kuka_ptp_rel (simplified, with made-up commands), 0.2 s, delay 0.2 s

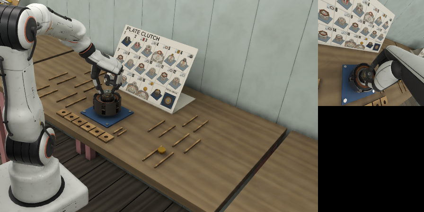R joints -36 -9 124 -59 64 69, 488 180 114, 0 1 -100, 88 -47 0, 14, tips 21 41 176, 22 91 178, 9 62 100, -14 57 90, -30 56 80. Torso joints 391. Base. Camera -298 -812 802, 64 57 -51, 70 -71 7

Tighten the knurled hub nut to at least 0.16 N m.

PTP_REL {A1 0.40, A2 8.58, A3 -10.01, A4 -1.58, A5 18.42, A6 9.07}
GRIP(0.2)
SET_middle({middle_x 0.1, middle_y 0.2, middle_z -3.3})
SET_ring({ring_x -0.8, ring_y 0.9, ring_z -2.7})
SET_little({little_x -0.7, little_y 1.0, little_z -2.4})
